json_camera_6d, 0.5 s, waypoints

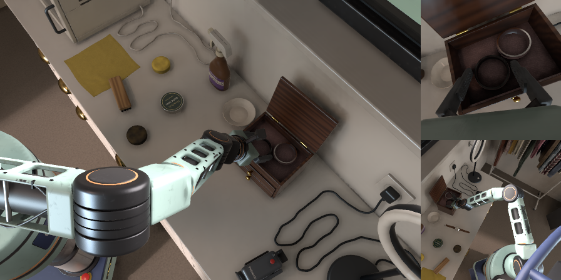R 143 18 1049, 60 -3 80, 52 77 -36, 73. Camera 1066, 1 -43 -90
{"arm": {"position": [0.143, 0.018, 1.049], "rotation": [0.611, -0.632, -0.476, 0.519, 0.775, -0.361], "gripper": 0.073}}

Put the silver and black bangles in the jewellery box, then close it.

{"arm": {"position": [0.201, -0.103, 0.911], "rotation": [0.476, -0.708, -0.521, 0.668, 0.677, -0.309], "gripper": 0.073}}
